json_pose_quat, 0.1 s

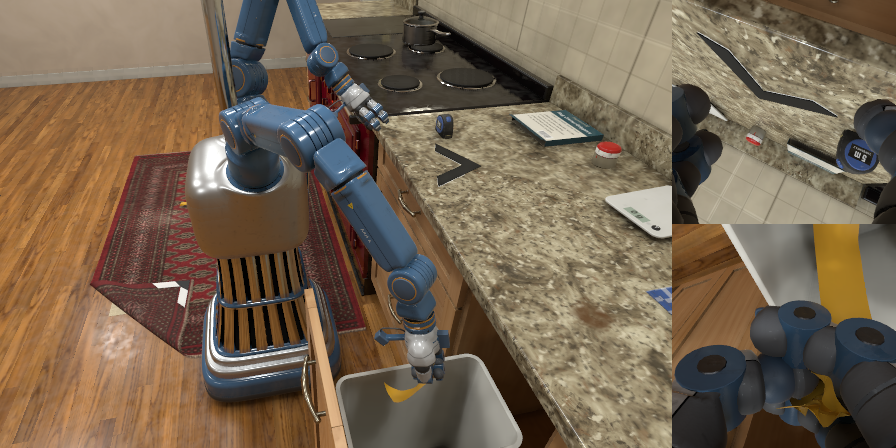R 318 -730 794, 15 -28 -95, 45 87 -19, 0, tips 0 5 99, 20 -5 102, -21 -3 104. L 377 -68 1026, 59 -37 -72, -1 88 -47, 76, tips 0 50 116, 15 -48 118, -15 -49 118. Camera 46 -1188 1548, 15 78 -61, 98 -20 -1
{"right": {"position": [0.318, -0.730, 0.794], "rotation": [0.105, 0.222, 0.961, -0.123], "gripper": 0.000, "thumb": [0.000, 0.005, 0.099], "index": [0.020, -0.005, 0.102], "middle": [-0.021, -0.003, 0.104]}, "left": {"position": [0.377, -0.068, 1.026], "rotation": [0.302, -0.080, 0.923, -0.227], "gripper": 0.076, "thumb": [0.000, 0.050, 0.116], "index": [0.015, -0.048, 0.118], "middle": [-0.015, -0.049, 0.118]}}

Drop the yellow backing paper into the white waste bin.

{"right": {"position": [0.316, -0.736, 0.748], "rotation": [0.105, 0.217, 0.962, -0.131], "thumb": [0.000, 0.008, 0.096], "index": [0.015, -0.008, 0.100], "middle": [-0.015, -0.008, 0.098]}, "left": {"gripper": 0.075, "index": [0.015, -0.049, 0.118], "middle": [-0.015, -0.048, 0.118]}}
